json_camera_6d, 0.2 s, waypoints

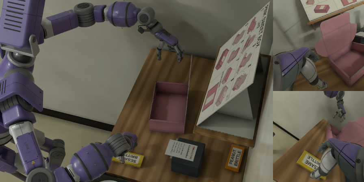R -40 246 1710, 4 68 73, 32 -70 64, 72, tips 15 4 125, 24 90 126, 6 91 126, -10 40 66. L 151 -148 1937, 8 86 50, -93 -11 35, 79, tips 15 0 124, 23 -93 125, 6 -94 125, -10 -40 66. Base. Camera 2304, -4 -68 -73
{"right": {"position": [-0.040, 0.246, 1.710], "rotation": [-0.947, -0.209, 0.243, 0.319, -0.702, 0.637], "gripper": 0.072, "thumb": [0.015, 0.004, 0.125], "index": [0.024, 0.090, 0.126], "middle": [0.006, 0.091, 0.126], "ring": [-0.010, 0.040, 0.066]}, "left": {"position": [0.151, -0.148, 1.937], "rotation": [-0.358, 0.492, -0.793, -0.930, -0.115, 0.348], "gripper": 0.079, "thumb": [0.015, 0.000, 0.124], "index": [0.023, -0.093, 0.125], "middle": [0.006, -0.094, 0.125], "ring": [-0.010, -0.040, 0.066]}, "base": [0.000, 0.000, 0.000]}

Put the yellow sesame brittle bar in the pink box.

{"right": {"position": [-0.040, 0.254, 1.719], "rotation": [-0.947, -0.209, 0.243, 0.318, -0.702, 0.637], "gripper": 0.068, "thumb": [0.015, 0.006, 0.125], "index": [0.024, 0.088, 0.126], "middle": [0.006, 0.087, 0.126], "ring": [-0.010, 0.040, 0.066]}, "left": {"position": [0.151, -0.148, 1.937], "rotation": [-0.358, 0.492, -0.794, -0.930, -0.115, 0.348], "gripper": 0.078, "thumb": [0.015, 0.000, 0.124], "index": [0.023, -0.093, 0.125], "middle": [0.006, -0.094, 0.125], "ring": [-0.010, -0.040, 0.065]}, "base": [0.000, 0.000, 0.000]}
